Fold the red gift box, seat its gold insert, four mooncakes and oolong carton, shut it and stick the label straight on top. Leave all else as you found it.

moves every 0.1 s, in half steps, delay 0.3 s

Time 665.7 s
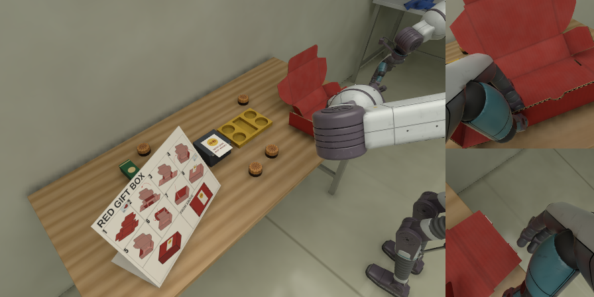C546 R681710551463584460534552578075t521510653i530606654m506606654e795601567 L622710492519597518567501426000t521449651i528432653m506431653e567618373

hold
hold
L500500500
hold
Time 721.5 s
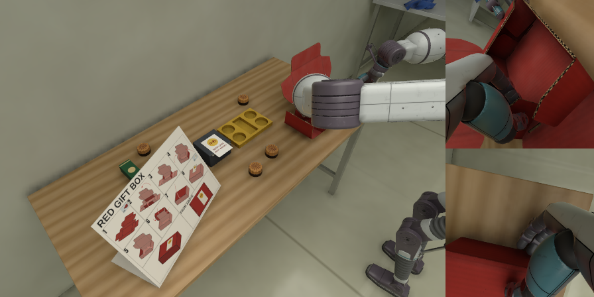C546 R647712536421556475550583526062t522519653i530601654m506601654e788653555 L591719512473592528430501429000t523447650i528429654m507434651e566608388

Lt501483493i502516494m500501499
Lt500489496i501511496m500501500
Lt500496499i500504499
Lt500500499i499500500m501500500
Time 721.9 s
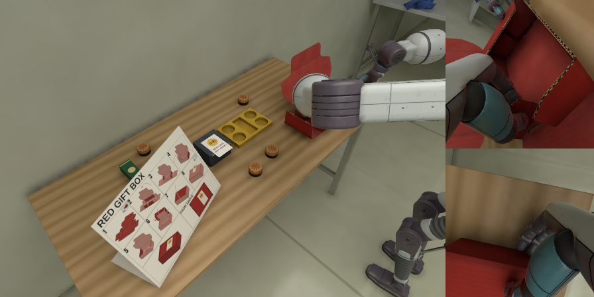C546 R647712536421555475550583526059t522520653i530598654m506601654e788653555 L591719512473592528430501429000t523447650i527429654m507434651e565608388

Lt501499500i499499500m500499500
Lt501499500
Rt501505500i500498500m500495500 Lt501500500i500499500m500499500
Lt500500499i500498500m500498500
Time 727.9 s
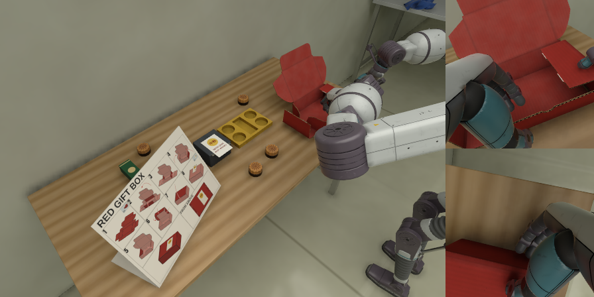C546 R647712536420555475550583526049t521523654i530591655m506594655e788652555 L620706496520597517565500424041t522472653i530412655m506411655e570630369

L500508500t500498500i500501500m500504500
Lt501493499i500504499m500502499
Lt500501500i500500501m500501500
Lt500500501i500501501m500502501
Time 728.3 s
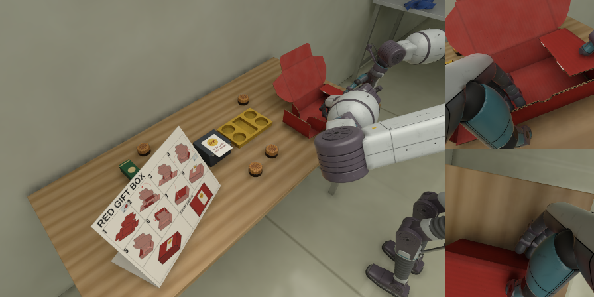C546 R647712536421555475550583526049t521523654i530591654m506594655e788652555 L621713496519597517565500424032t521468652i530417654m506414654e571633369

Lt500499500i500499500m500500501
L499502502t501486497i500509497m500505498
Lt500500501i500501500m500502500
Lt500497500i500503500m500502500
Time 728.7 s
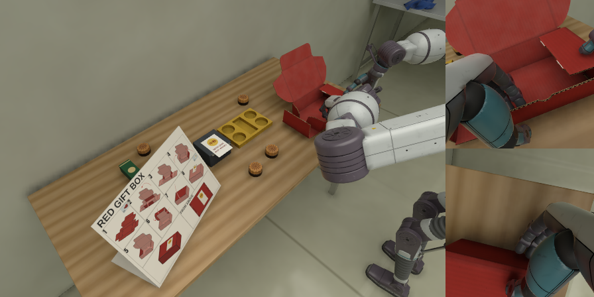C546 R647712536421555475550583526049t521523654i530591655m506594655e788652555 L621713496519597517565500424030t522467653i530417655m506416654e571633369

Lt501491497i500507498m500504499
Lt500502501i500499501m500501501
Lt499504501i500498501m500499500
L498502499t499500500i500501500m500501500
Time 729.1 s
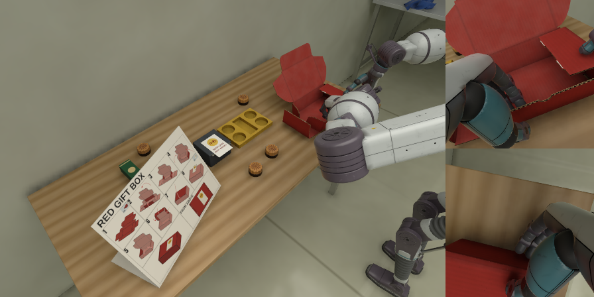C546 R647712536421555475550583526049t521523654i530591654m506594655e788652555 L621714497519597517565500424021t522462653i530421654m506419654e571634370

Lt501484496i499511497m500506498
Lt500502501i500500501m500500501
Lt499505502i500496501m500501501
Lt500499500i500502500m500502500
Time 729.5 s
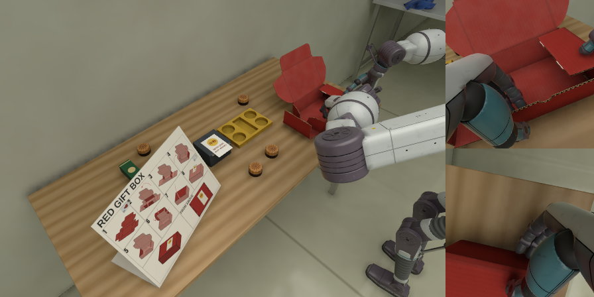C546 R647712536420555475550583526048t521523654i530591654m506594655e788652555 L621714496519597517565500424019t522460652i530422654m506420654e571634369

L500502500t502483494i500512496m500507497
Lt500502501i500499500m500501500
Lt499507502i500497501
Lt500497499i500503499m500501500
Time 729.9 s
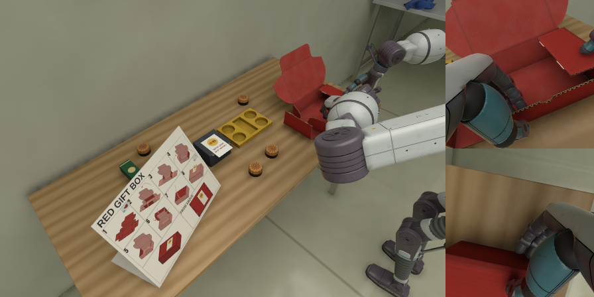C546 R647712536420555475549583526048t521524654i530591654m506593655e788652555 L620714496519597517565500424009t522455652i530426654m506425654e571634369

Lt502482494i500513496m501506498
Lt503478492i500515495m501507497
Lt502485494
Lt502483493i499513495m500506498
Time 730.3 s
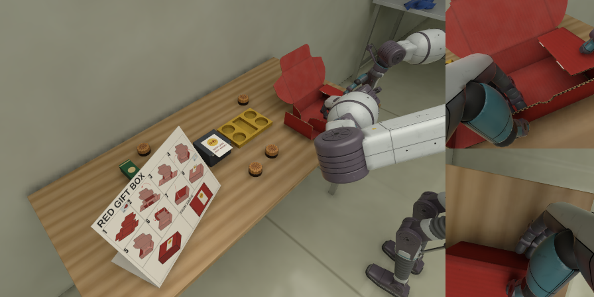C546 R647712536420555475549583526048t521524654i530591654m506593655e788652555 L620714496519597517565500424008t522455652i530427654m506426654e571634369

Rt502508499 Lt503478490i499516493m500507497
Lt503477490i499517493
Lt503476489i499518493m500508497
L499502502
Lt503475489m500509497
L500502500
hold
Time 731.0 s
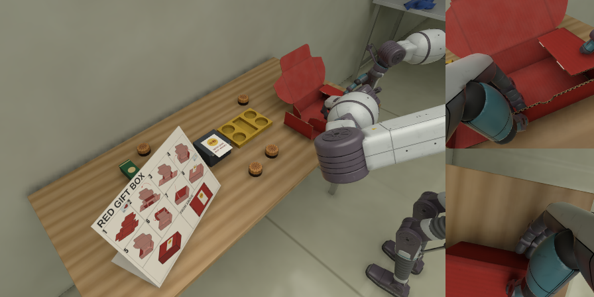C546 R647712536420555475549583526048t521524654i530591654m506593655e788652555 L620714496519597517565500424000t522449650i529431653m506429653e571634369

hold
L497504503
L494506507
L493508509
L493510509
L494514507
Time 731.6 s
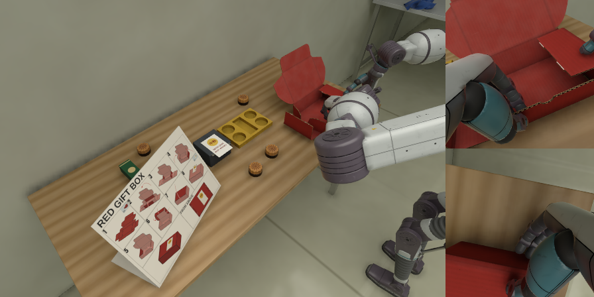C546 R647712536420555475549583526048t521524654i530591654m506593655e788652555 L620714497519597517565501424000t522449651i529431653m505430653e571634369

L497518503i500519492
L500522500
L502526499
hold
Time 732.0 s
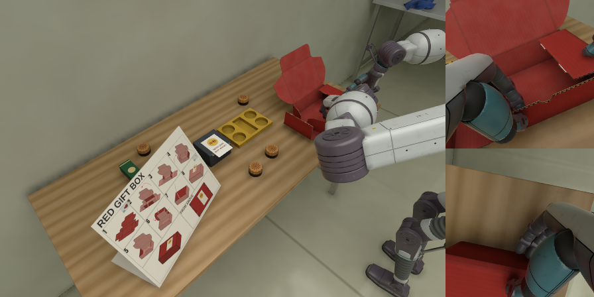C546 R647712536420555475549583526048t521524653i530591654m507593655e788652555 L619714498519597517565501424000t522448650i529431653m505431653e571634370

hold
hold
R490502506502498494500 L499524502498498499500
R485500510505494489500 L496524505498494499500
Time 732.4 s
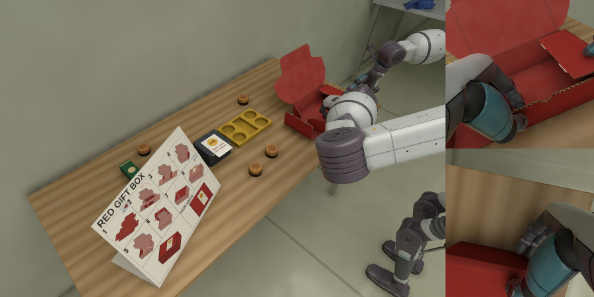C546 R647712536420555475549583526048t522524654i530591654m507593655e788653555 L619714498519597518565501424000t522448650i530431653m505431653e571634370

R478498512506492485500
R475498514506492485500t502506499
R476500512509492484500
R476500512512494480500m500498499
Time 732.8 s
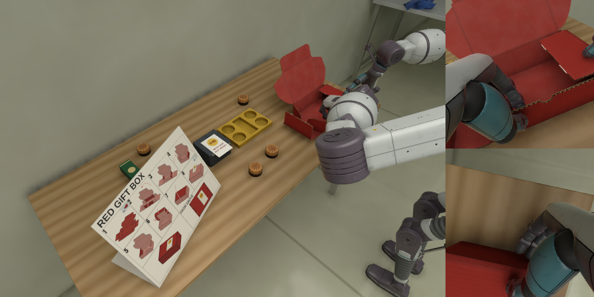C546 R646712537424559474552580530045t520525653i530591655m506591655e783652556 L619714498518597519567502426000t522448650i530431653m505431653e571635370

R477502508515494475500
R477502506518494472500
R478504504519496470500
R477504502521496469500t502505500i500498500m500499500
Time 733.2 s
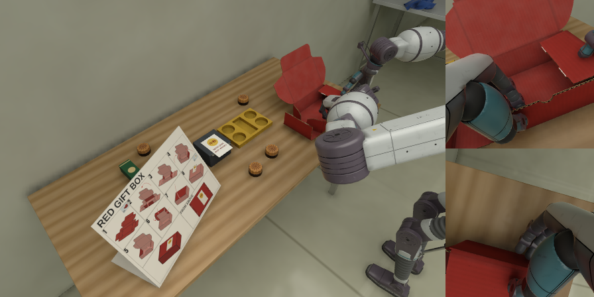C546 R643711538432569475559571537044t519527653i530591655m506590654e772652558 L619714498518597519567502426000t522448650i530431653m505431653e571635370

R479506500522494467500e404490502
R480506498521492469500e408486501
R483506501520488472500m500499500
R487508501519480476500
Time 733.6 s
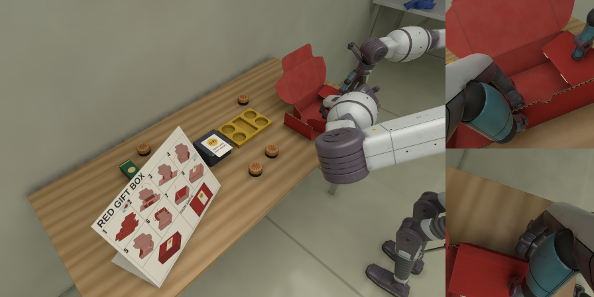C546 R640711538449584482570553548040t521530652i530590654m506589654e755651559 L619714498518597519567501426000t522448650i530431653m505431653e571635370

R491510502518474482500
R496512501515470485500
R498514499514466487500
R498512499514466487500t498496501i500499500m499500501
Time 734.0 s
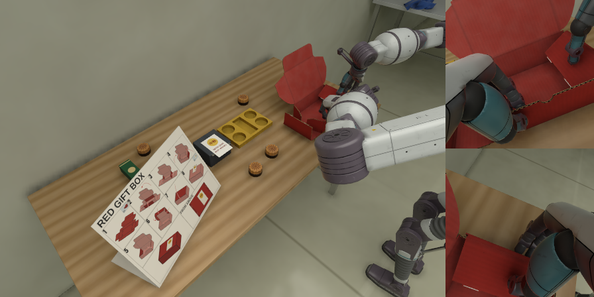C546 R638712538466593490571533562037t522531652i530589654m506588654e744648559 L619714498518597519567501426000t522448650i530431653m505431653e571635370

R499514498513466489500t497496501e486480506
R500512500511468489500t497496500
R499510502508478492500t497499500
hold
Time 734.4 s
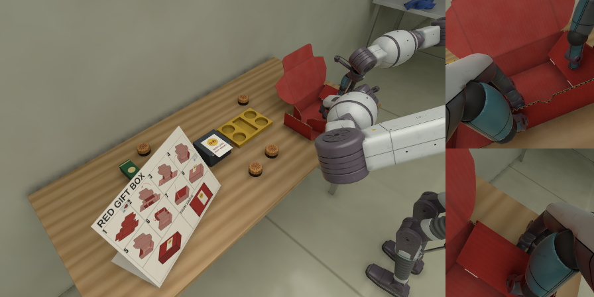C546 R638714538475596492559522578038t524530653i530589654m506588654e741647560 L619714498518597519567501426000t522448650i530431653m505431653e571635370

Rt497502500
hold
Rt498501500i500499500m500498500
R498510506502500499500t499507499i500497500
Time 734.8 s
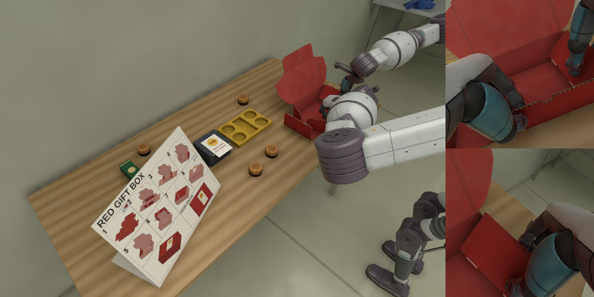C546 R639715537480598494547515587043t523525654i530588654m505588655e740644561 L619714498518597519567501426000t522448650i530431653m505431653e571635370

R497516510505500495500m500498499
R497522512508500494500
R497522512507502496500t500506499
R497526512507502496500
R497528512507502496500
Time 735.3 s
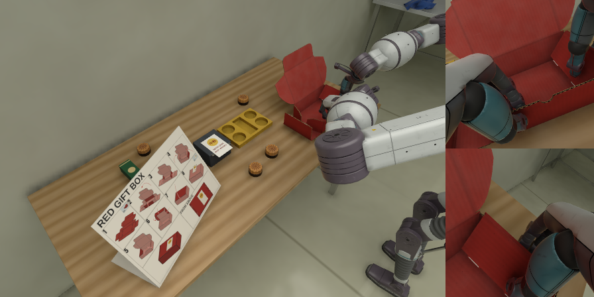C546 R639716538481598496548513587039t521527653i529586654m505586654e739644560 L619714498518597519567501426000t522448650i530431653m505431653e571635370

R495526511505504495500t501506499i500499499
R495522509504508493500t501507499i500498499
R494518513503512490500t500508499m500499500
R492512514503516488500t500509499i500498500e466504488
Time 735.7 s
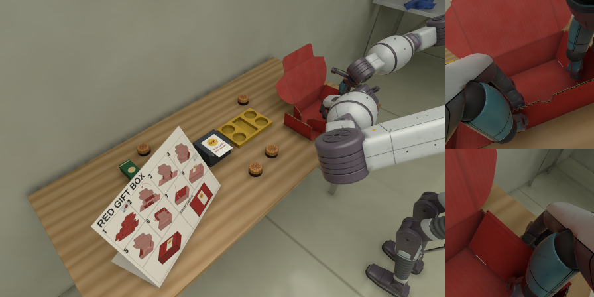C546 R638720539484599501549507587038t522527653i529585654m505586654e735646559 L619714498518597519567501426000t522448650i530431653m505431653e571635370

R492508514503518488500t501510499i500498500e466502488
R494506513503516490500t502511498i500498500m500499500e472504490
R499506512502514494500t503512498i500498500e483506493
R501506513501512496500t503515497i500496499m500496499
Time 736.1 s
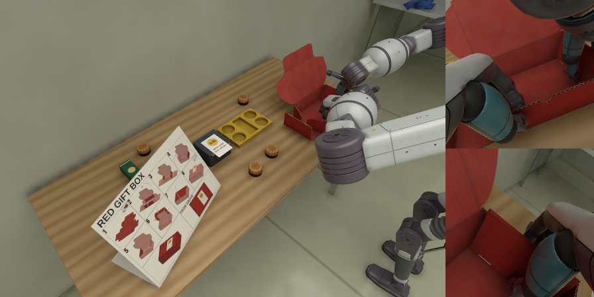C546 R637721540489599503555504583037t520527653i529583654m505585654e731647557 L619714498518597519567502426000t522448650i530431653m505431653e571635370

R501506513501512498500t504516497i500496499
R501504511501510498500t503516497i500496499m500496499
R501504511502510499500t504516497i500496499
R503504511502508499500t504517497i500495499m501498500e498496501
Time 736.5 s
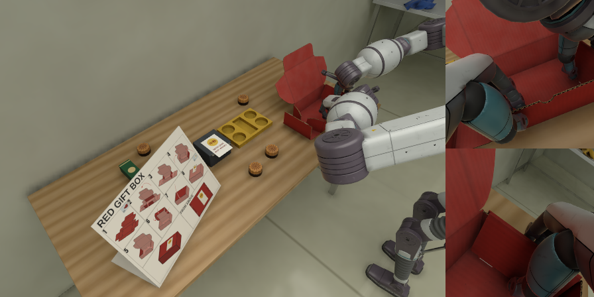C546 R637722541494600504564501577030t519530652i529579653m505582653e727649555 L619714499518596519567502426000t522448650i530432653m505430653e571635370

R503504511t505518496i500495499m501497500e499492504
R503502513500504500500t505519496i500495499m500497500
Rt505521495i500494499m500497500
Rt506523495i500494499m500497500
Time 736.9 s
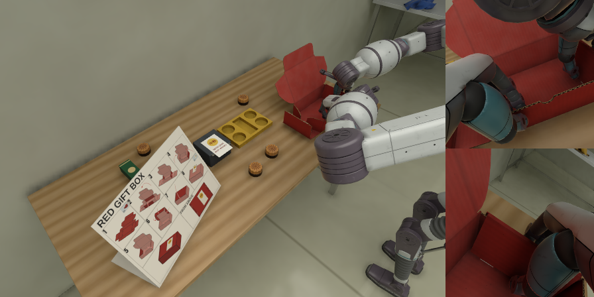C546 R637722541494600505568500573026t518532653i529577653m506579653e726649555 L619714499518596519567502426000t522448650i530431653m505430653e571635371

Rt506524494i500493498m500497499
hold
Rt506524493i500492497m500498499
R501502511500500500500t506525493
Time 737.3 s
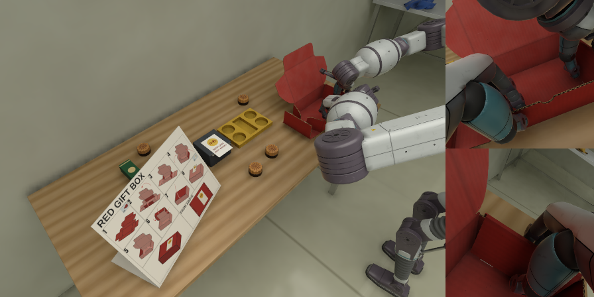C546 R637722542494600504569501572021t518533653i530575653m506576653e726649555 L619714499518596519567502426000t522448650i530431653m505430653e571635371

R503500511492500508500t506526492i500491497
R506498514480500519500t507527492
R508496517475500524500t507528491i499488496m500496499
R508494517472500525500t506529491i499488496
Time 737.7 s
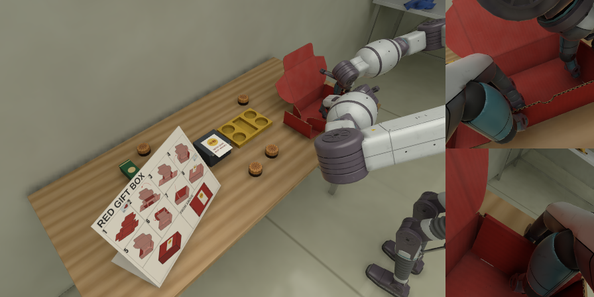C546 R637722542494600504569501572019t518535653i530574653m506574652e726649555 L619714499518596519567502426000t522448650i530431653m505430653e571635371

R506492514472500525500t505530490i499487496m500496499e576494517
R507492512474500526500t505531489i500487496m500496499e575494515
R505492512477500523500t505532489i500486496m500495499e565494512
R505494512483500516500t505532488i500485495
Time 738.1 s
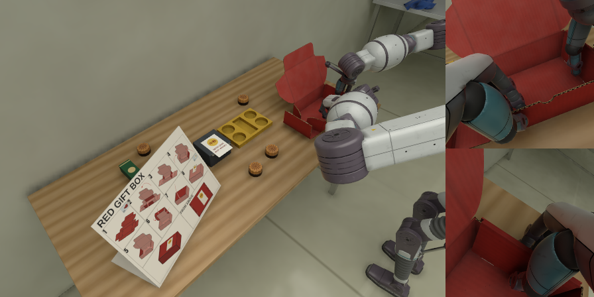C546 R638721542480597489567522571016t520536653i529573652m506572652e738649558 L619714499518596519567502426000t522448650i530432653m506430653e571635370

R502494509494500507500t504533488m500494498
R498498506505500495500t504534487
R495502503514500487500t504535486i499485494m501494497
R494506500520500481500
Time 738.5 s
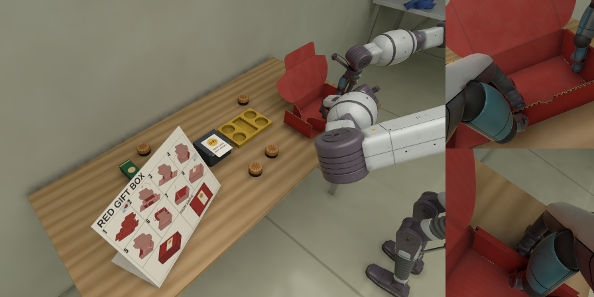C546 R638721543467591475563541566015t521537653i530572653m506572653e749649560 L619714499518596519567502426000t522448650i530432653m506430653e571635370

R494508500524500475500
R494510500524500475500
R498510501517500484500
Rt504530489i501483493m500493497
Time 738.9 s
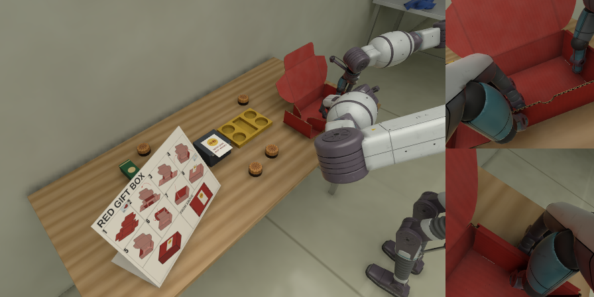C546 R638721543474595484566530569013t521539653i529572653m506572652e743649559 L619714499518596519567502426000t522448650i530432653m506430653e571635371

hold
hold
R502506509495500505500e517494507
R504502509486500513500
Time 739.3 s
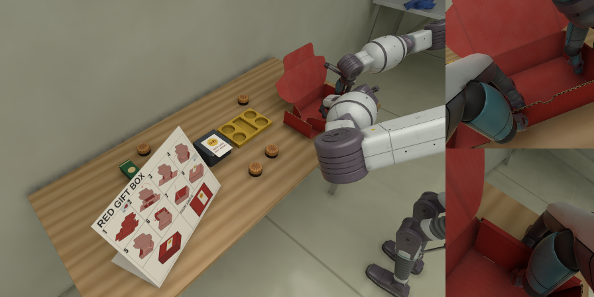C546 R638721542485599495568514572011t521542652i530573653m506572652e734649557 L619714499518596519567502426000t522448650i530431653m506430653e571635371

R505498512480500519500
R505496512477500523500
R505492512475500524500
R505490512474500526500
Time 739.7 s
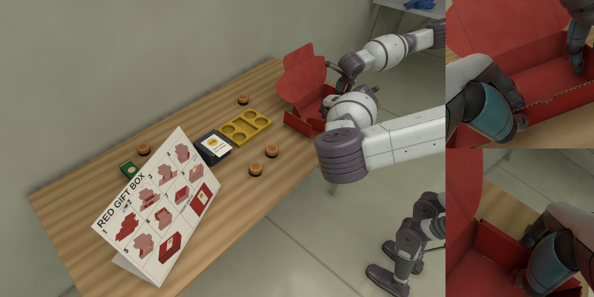C546 R638721542481598491568520571011t521541652i530573653m506572652e737649558 L619714499519596519567502426000t523448650i530432653m506430653e571635371

R504490509479498521500
R500492506486498513500t503533487i499485495 L496524499
R498496506498500501500e505490505
R495500503506500493500
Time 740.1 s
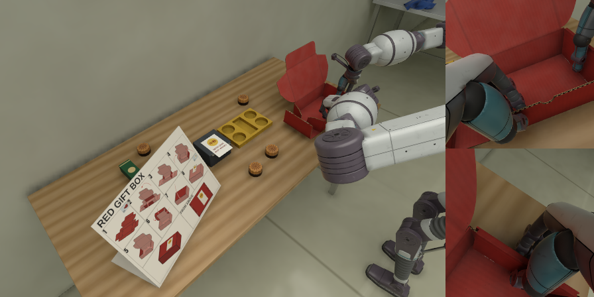C546 R638720543465590474563543565014t521538653i530572652m506573652e752650559 L619714499519596519567502426000t522449651i530432653m506430653e571635371

R494502500515498485500
R492506500521498479500
R492510498525500476500
R492514498525500476500t502529489i499484493
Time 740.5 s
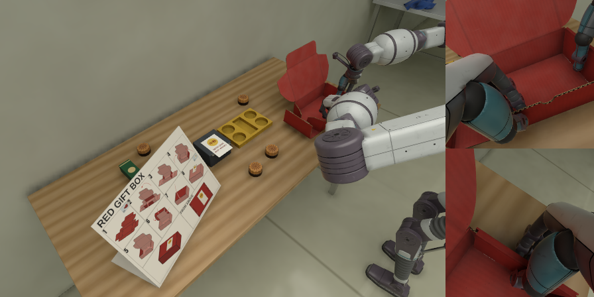C546 R638720543467591476564540566012t520540652i530572653m506572652e749649560 L619714499518596519567502426000t522449651i530432653m506430653e571636371

R496512499517500484500
Re482496497
Rt502525490i500482492m500493496
hold
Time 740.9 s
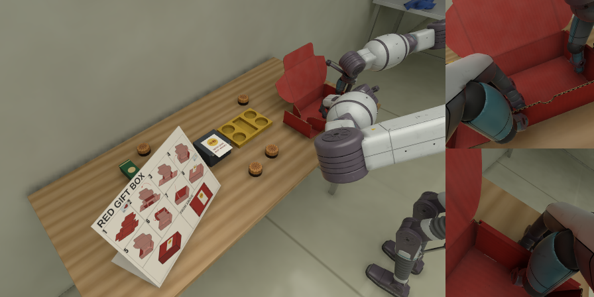C546 R638721543484599494569515571008t520544651i530573654m506571652e734649557 L619714499518596519567502426000t522448651i530432653m506430653e571636371

R501510504498498501500t502527489i500481492m500492497
R500506506494498507500t502529488i499480491m501492496
R504502507489500511500
R506498510481500517500
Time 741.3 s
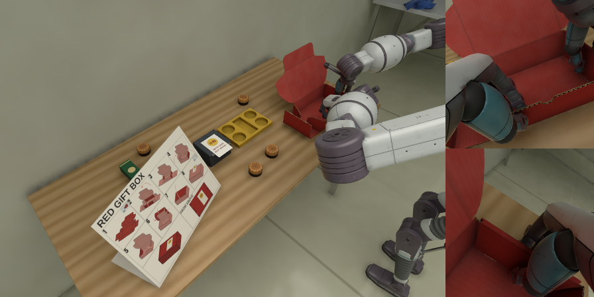C546 R638721543485599495569514571007t520544651i530572653m506571652e734648557 L619714499518596519567502426000t522448651i530432653m506430653e571635371

R506494510475500522500
R506490510474500526500
R506488510471498529500
R506488510470498531500t503532486i500482492m500492497e585496509
